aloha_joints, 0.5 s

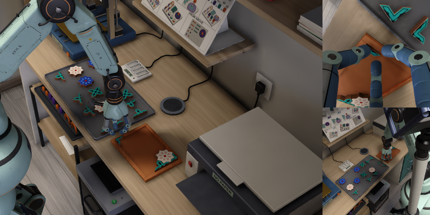R joints 18 33 120 5 20 -33, 379 -136 56, 0 -1 -100, 98 18 0, 20, tips 0 -18 146, 16 9 146, -16 9 147. Torso joints 288. Base. Camera -240 -1265 1372, 43 59 -68, 82 -57 3
[0.319, 0.574, 2.100, 0.081, 0.348, -0.576, 0.14, 0.000, -0.018, 0.146, 0.016, 0.009, 0.146, -0.016, 0.009, 0.147, 0.288, 0.000, 0.000, 0.000]

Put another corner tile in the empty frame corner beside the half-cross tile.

[0.173, 0.616, 2.026, 0.079, 0.376, -0.070, 0.14, 0.000, -0.018, 0.146, 0.016, 0.009, 0.146, -0.016, 0.009, 0.147, 0.288, 0.000, 0.000, 0.000]
